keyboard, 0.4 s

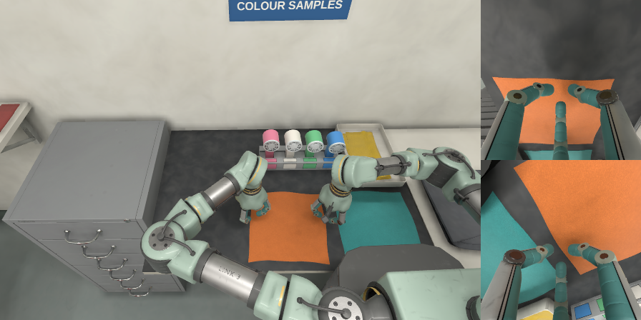R 264 835 446, -2 100 1, -48 -2 88, 27, tips 0 -21 147, 18 11 146, -19 11 146. L 24 836 454, 3 100 0, -47 2 88, 26, tips 0 21 147, 18 -10 146, -18 -11 147. Base. Camera 892, -1 78 63, 100 2 0

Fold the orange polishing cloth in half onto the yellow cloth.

R> f8 z18 thumb 0 -11 0 index 9 5 0 middle -9 5 0 L> f9 z18 thumb 0 11 0 index 9 -6 0 middle -9 -5 0
